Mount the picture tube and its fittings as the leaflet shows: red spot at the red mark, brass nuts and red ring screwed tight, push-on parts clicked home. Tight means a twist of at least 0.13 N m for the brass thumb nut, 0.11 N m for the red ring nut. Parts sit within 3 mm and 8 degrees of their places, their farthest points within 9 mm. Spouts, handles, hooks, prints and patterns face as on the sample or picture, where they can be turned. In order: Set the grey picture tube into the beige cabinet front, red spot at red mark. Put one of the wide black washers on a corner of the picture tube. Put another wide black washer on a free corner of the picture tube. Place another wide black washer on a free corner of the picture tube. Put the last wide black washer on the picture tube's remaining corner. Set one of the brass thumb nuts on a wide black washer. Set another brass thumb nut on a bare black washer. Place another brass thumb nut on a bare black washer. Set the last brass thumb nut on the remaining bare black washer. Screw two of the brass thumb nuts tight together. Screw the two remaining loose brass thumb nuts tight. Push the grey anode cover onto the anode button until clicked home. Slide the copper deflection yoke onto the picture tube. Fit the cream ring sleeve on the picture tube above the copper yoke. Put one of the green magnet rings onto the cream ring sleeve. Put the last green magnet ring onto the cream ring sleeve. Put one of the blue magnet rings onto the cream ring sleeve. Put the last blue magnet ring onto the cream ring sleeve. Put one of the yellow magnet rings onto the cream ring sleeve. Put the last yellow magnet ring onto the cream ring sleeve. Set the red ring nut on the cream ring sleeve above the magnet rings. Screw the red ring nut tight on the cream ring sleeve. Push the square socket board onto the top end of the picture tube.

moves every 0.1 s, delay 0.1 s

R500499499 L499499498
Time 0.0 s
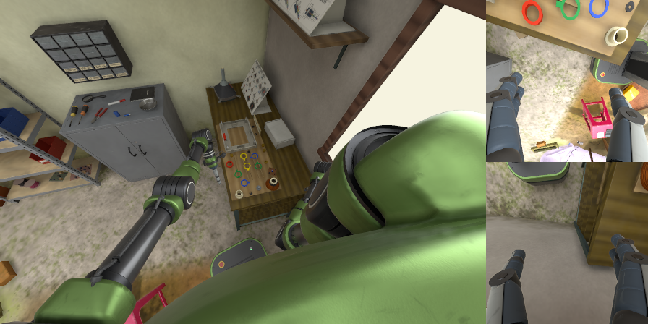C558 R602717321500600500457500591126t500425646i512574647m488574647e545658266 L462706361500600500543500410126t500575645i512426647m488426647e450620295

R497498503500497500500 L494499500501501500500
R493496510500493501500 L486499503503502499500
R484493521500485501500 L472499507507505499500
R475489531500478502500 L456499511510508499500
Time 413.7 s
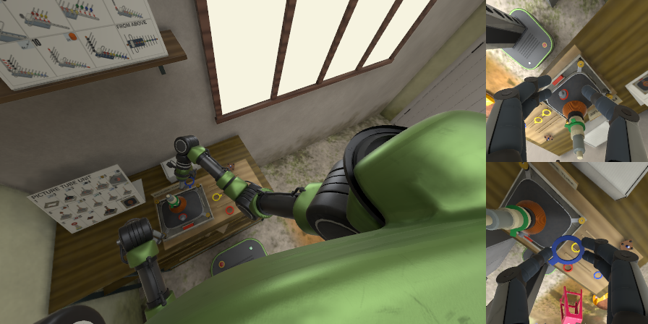C558 R432684334489599505535499594043t500470645i512529647m488530647e511646295 L407688276501600500409500541046t500531645i512469647m488469646e460653193

R460477456501512503500
R463479461501511504500
R468485467501510503500
R478496478501507503500
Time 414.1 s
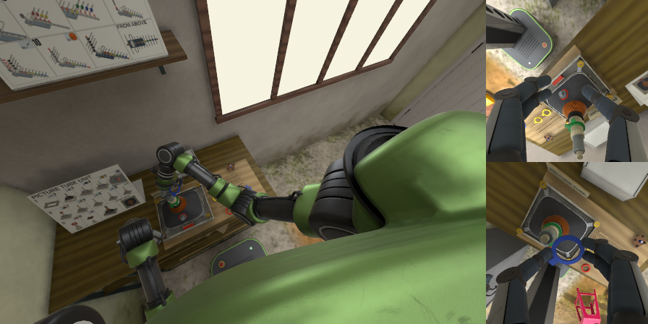C558 R421678322487599508546499589043t500470645i512529647m488530647e507646291 L407688276501600500409500541046t500531645i512469647m488469646e460653194

R487505489
R495508496500502501500
hold
hold
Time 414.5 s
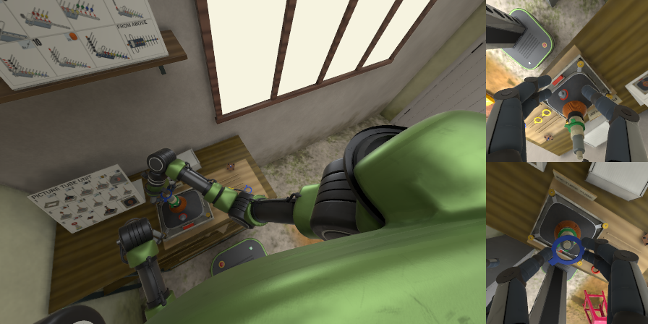C558 R414678317486599509551499586043t500470645i512529647m488530647e506645289 L407688276501600500409500541046t500531645i512469647m488469646e460653194

R501501499
R501500499
hold
hold
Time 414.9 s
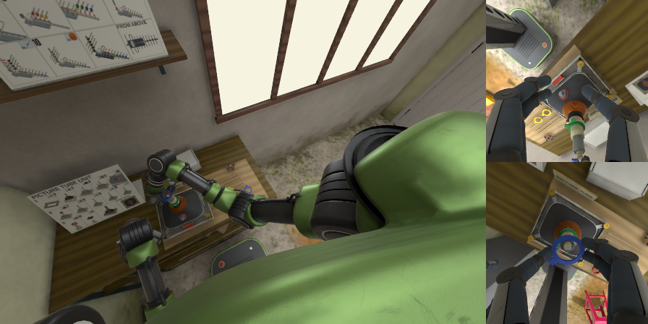C558 R414679317486599509551500586043t500470645i512529647m488530647e506645289 L407688276501600500409500541046t500531645i512469647m488469646e460653194

R501504499501500500500
R501509499
R501515499
R501518499501500500500
R501519499
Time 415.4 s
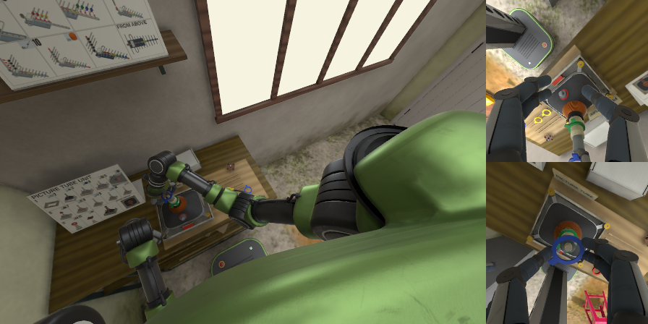C558 R414682317486598510551499586043t500470645i512529647m488530647e506646288 L407688276501600500409500541046t500531645i512469647m488469646e460653194

R502519499
R502516499
R502514499
R502509499
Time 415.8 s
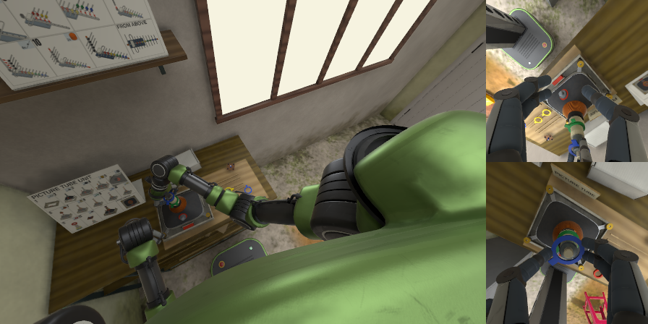C558 R414688317486598510551498586043t500470645i512529647m488530647e507646288 L407688276501600500409500541046t500531645i512469647m488469646e460653194

hold
R502502499
hold
hold
